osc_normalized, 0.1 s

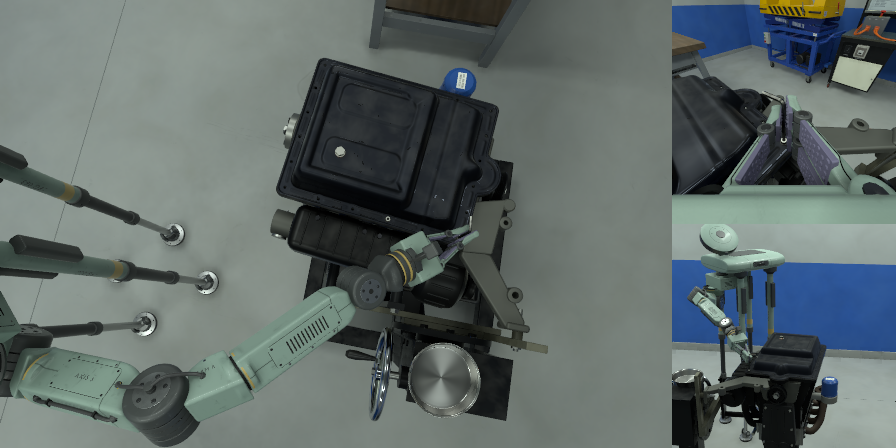R 511 830 1011, 13 94 -32, 99 -13 0, 4. Camera 476 552 1885, -14 9 -99, 56 83 0

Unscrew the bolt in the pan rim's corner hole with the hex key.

[0.007, 0.003, 0.016, 0.017, 0.001, 0.079, 1.00]
